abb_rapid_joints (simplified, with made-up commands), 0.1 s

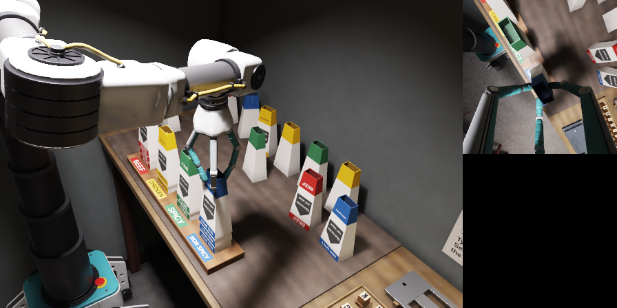R joints 76 95 -89 117 -95 77 -98, 335 -429 1034, 2 1 -100, 50 -87 0, 33, tips 0 -22 199, 22 13 199, -18 9 199. Torso joints 517. Base. Camera -37 -1039 1616, 46 67 -58, 84 -55 3
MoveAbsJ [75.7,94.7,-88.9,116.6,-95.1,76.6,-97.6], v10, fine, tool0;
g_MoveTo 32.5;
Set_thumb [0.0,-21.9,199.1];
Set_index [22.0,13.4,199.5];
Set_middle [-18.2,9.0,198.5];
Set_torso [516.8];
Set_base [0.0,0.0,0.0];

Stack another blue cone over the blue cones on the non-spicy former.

MoveAbsJ [75.5,94.7,-89.0,116.4,-95.3,76.2,-97.6], v20, fine, tool0;
g_MoveTo 17.8;
Set_thumb [0.0,-18.8,198.2];
Set_index [13.9,8.0,197.2];
Set_middle [-13.1,8.3,197.3];
Set_base [0.0,0.1,0.0];
